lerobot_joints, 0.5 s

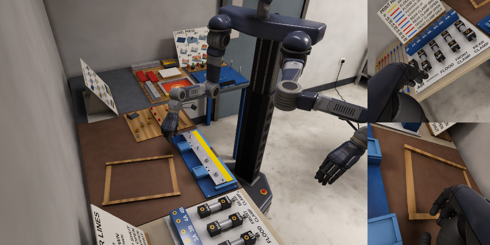R joints 1 13 -2 92 14 -70 -20, 513 -149 96, 0 1 -100, 93 36 0, 18, tips 17 24 106, 17 70 108, 6 44 75, -10 40 66, -21 40 59. L joints 26 87 90 72 -54 -107 -115, 401 560 273, 0 0 -100, -92 38 0, 96, tips 15 12 123, 21 -106 124, 4 -106 125, -13 -107 122, -28 -104 102. Torso joints 734. Base. Camera 1257 632 1014, -58 -55 -60, -68 73 -1
{"right_j1.pos": 1.1, "right_j2.pos": 12.5, "right_j3.pos": -2.1, "right_j4.pos": 92.4, "right_j5.pos": 13.5, "right_j6.pos": -70.1, "right_j7.pos": -20.5, "right_grip.pos": 18, "right_thumb_x.pos": 16.9, "right_thumb_y.pos": 24.1, "right_thumb_z.pos": 106.3, "right_index_x.pos": 16.9, "right_index_y.pos": 69.6, "right_index_z.pos": 108.1, "right_middle_x.pos": 6.3, "right_middle_y.pos": 43.9, "right_middle_z.pos": 74.5, "right_ring_x.pos": -9.7, "right_ring_y.pos": 40.4, "right_ring_z.pos": 66.1, "right_little_x.pos": -21.1, "right_little_y.pos": 39.5, "right_little_z.pos": 59.0, "left_j1.pos": 25.7, "left_j2.pos": 86.7, "left_j3.pos": 90.1, "left_j4.pos": 71.7, "left_j5.pos": -54.1, "left_j6.pos": -106.7, "left_j7.pos": -115.4, "left_grip.pos": 100, "left_thumb_x.pos": 15.1, "left_thumb_y.pos": 12.0, "left_thumb_z.pos": 123.1, "left_index_x.pos": 21.1, "left_index_y.pos": -105.7, "left_index_z.pos": 124.2, "left_middle_x.pos": 4.0, "left_middle_y.pos": -106.2, "left_middle_z.pos": 125.3, "left_ring_x.pos": -12.5, "left_ring_y.pos": -106.9, "left_ring_z.pos": 121.5, "left_little_x.pos": -28.1, "left_little_y.pos": -104.4, "left_little_z.pos": 102.2, "t1.pos": 733.7, "forward.pos": 0.0, "left.pos": 0.0, "turn_left.pos": 0.0}

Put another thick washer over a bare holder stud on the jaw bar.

{"right_j1.pos": 16.5, "right_j2.pos": 22.0, "right_j3.pos": 5.9, "right_j4.pos": 79.0, "right_j5.pos": 23.5, "right_j6.pos": -74.0, "right_j7.pos": -44.6, "right_grip.pos": 18, "right_thumb_x.pos": 16.6, "right_thumb_y.pos": 24.2, "right_thumb_z.pos": 106.4, "right_index_x.pos": 16.8, "right_index_y.pos": 69.6, "right_index_z.pos": 108.1, "right_middle_x.pos": 6.3, "right_middle_y.pos": 44.0, "right_middle_z.pos": 74.6, "right_ring_x.pos": -9.7, "right_ring_y.pos": 40.4, "right_ring_z.pos": 66.2, "right_little_x.pos": -21.8, "right_little_y.pos": 39.6, "right_little_z.pos": 58.5, "left_j1.pos": 25.7, "left_j2.pos": 86.7, "left_j3.pos": 90.1, "left_j4.pos": 71.7, "left_j5.pos": -54.1, "left_j6.pos": -106.7, "left_j7.pos": -115.4, "left_grip.pos": 100, "left_thumb_x.pos": 15.1, "left_thumb_y.pos": 12.0, "left_thumb_z.pos": 123.1, "left_index_x.pos": 21.1, "left_index_y.pos": -105.6, "left_index_z.pos": 124.2, "left_middle_x.pos": 4.0, "left_middle_y.pos": -106.2, "left_middle_z.pos": 125.3, "left_ring_x.pos": -12.5, "left_ring_y.pos": -106.9, "left_ring_z.pos": 121.5, "left_little_x.pos": -28.1, "left_little_y.pos": -104.4, "left_little_z.pos": 102.2, "t1.pos": 733.7, "forward.pos": 0.1, "left.pos": 0.0, "turn_left.pos": 0.0}
